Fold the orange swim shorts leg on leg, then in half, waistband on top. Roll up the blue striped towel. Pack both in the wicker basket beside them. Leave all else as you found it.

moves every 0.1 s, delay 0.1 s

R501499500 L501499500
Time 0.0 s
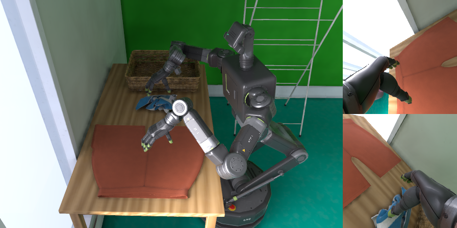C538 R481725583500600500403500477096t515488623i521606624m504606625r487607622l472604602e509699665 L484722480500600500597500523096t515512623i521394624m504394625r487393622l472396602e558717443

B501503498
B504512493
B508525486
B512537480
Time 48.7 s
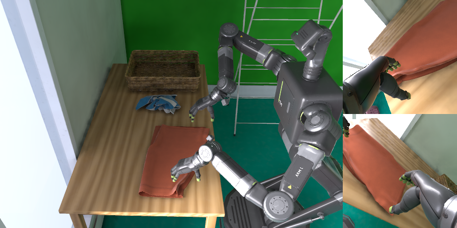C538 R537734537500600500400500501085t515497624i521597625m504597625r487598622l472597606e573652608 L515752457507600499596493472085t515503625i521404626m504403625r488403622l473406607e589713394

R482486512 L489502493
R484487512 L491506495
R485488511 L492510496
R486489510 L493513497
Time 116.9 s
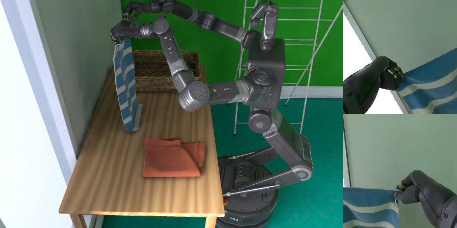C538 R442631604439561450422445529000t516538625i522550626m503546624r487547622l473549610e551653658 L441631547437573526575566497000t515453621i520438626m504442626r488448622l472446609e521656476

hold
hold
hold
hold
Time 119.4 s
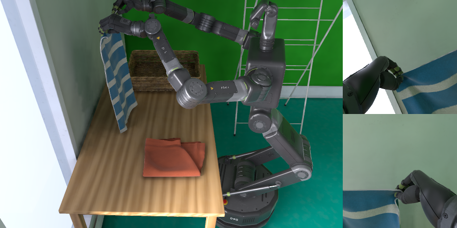C538 R430622604425550456434435538000t516538625i522550626m502547624r487547622l473549610e546651645 L429622547424559526562579502000t515453620i520438626m504441626r488448622l472446609e519656481

R484486499499505507500e496489463 L484486500502498509500
R487488499499505507500e498486463 L486488500501499508500
R491489501499504506500 L490490501501499506500
R496492502 L495493501501499504500
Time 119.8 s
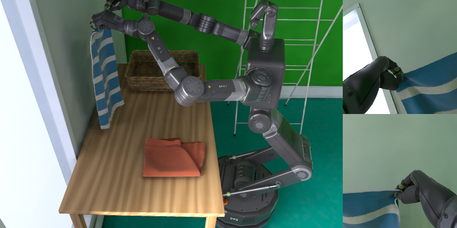C538 R421617603418541461444429543000t516538625i522550626m502547624r487547622l473549610e545646631 L421616546417549525552585505000t515453620i520438626m504441626r488448622l472446609e517657485

hold
R503499501500501501500
hold
hold
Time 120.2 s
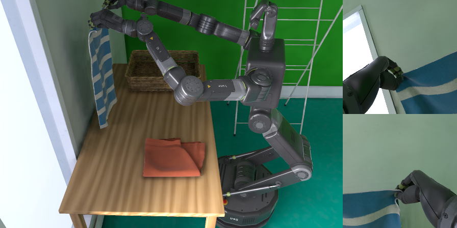C538 R420615603416538462447428545000t516538625i522550626m502547624r487547622l473549610e545644624 L419615546415546525549587507000t515453620i520438626m504441626r488448622l472446609e516657486

hold
hold
hold
hold
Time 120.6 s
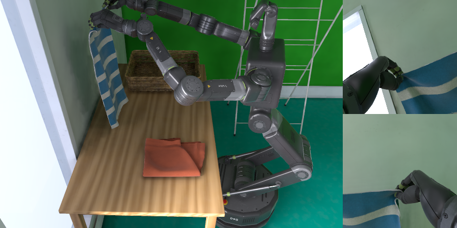C538 R420615603416538463447428545000t516538625i522550626m502547624r487547622l473549610e545644624 L419615547415546525549587507000t515453620i520438626m504441626r488448622l472446609e516657486

L503498501
hold
hold
hold
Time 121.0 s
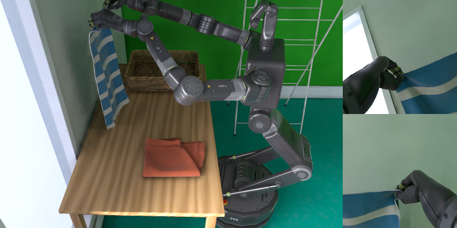C538 R420615603416538463447428545000t516538625i522550626m502547624r487547622l473549610e545644624 L419615547415546525549587506000t515453620i520438626m504441626r488448622l472446609e516657486

R510500502500499499500 L509500501
R517503502 L516503501499500499500
R521506504500499499500 L520504503499501498500
R522505503500499499500 L520503503
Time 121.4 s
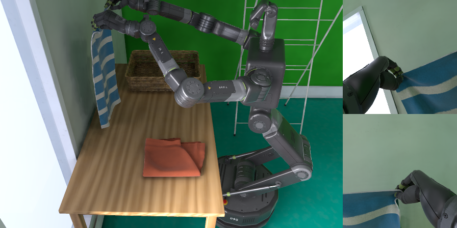C538 R423616603416539462446428544000t516538625i522550626m502547624r487547622l473549610e545646633 L423616546415547524550587506000t515453620i520438626m504441626r488448622l472446609e517658484

R521504502500499498500 L520503501500500498500
R526507501500498498500e508504532 L525507501500500497500
R537512503501497497500 L536512503499501496500
R544517505501497496500 L543517504498502495500e510503480
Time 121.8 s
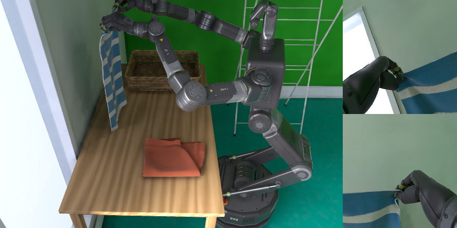C538 R431618604418541461444429544000t516538625i522550626m502547624r487547622l473549610e548649648 L430618547417549525552585506000t515453620i520438626m504441626r488448622l472446609e519659480

R546520506501497495500 L545519505499502495500e510504481
R543522504500496495500 L543521504499501494500e509503484
R540525503500495494500 L539524503499501493500
R537527503501495494500 L537526503498501493500
